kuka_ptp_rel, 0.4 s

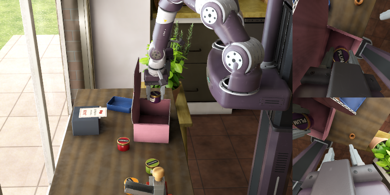R joints 6 16 32 120 0 12 -40, 332 -216 182, -1 0 -100, 57 -82 -1, 50. L joints -38 41 17 105 37 10 -78, 356 -77 133, 3 -17 -99, -98 -18 0, 47. Torso joints 789. Base. Camera 268 1317 871, 8 -88 -47, -100 -9 0

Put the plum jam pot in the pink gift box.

R: PTP_REL {A1 -0.04, A2 0.05, A3 -0.03, A4 -0.07, A5 -0.03, A6 0.06, A7 0.06}
L: PTP_REL {A1 0.04, A2 3.32, A3 7.94, A4 -9.08, A5 8.22, A6 -1.61, A7 -8.38}
L: GRIP(36.2)
